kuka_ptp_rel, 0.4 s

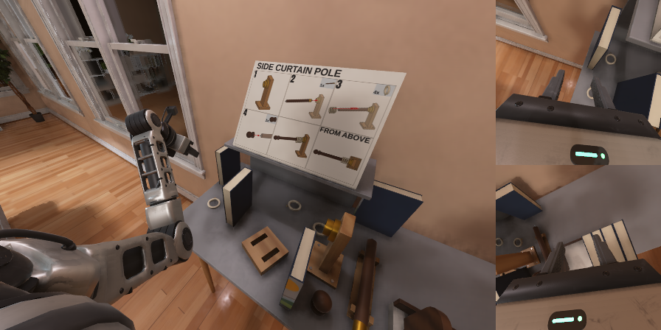R joints 97 102 -81 138 -104 85 56, 343 -398 1105, 47 -17 -87, -34 -94 0, 54. L joints 34 8 36 104 6 -102 142, 510 446 1022, 64 7 -77, -1 -99 -10, 51. Torso joints 472. Base. Head 24 37. Camera 119 36 1359, 73 33 -60, 41 -91 0

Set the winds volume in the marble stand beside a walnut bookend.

R: PTP_REL {A1 0.03, A2 0.05, A3 0.04, A4 0.09, A5 0.03, A6 0.05, A7 0.03}
L: PTP_REL {A1 10.71, A2 1.21, A3 -5.91, A4 -22.58, A5 -1.92, A6 1.67, A7 -0.35}
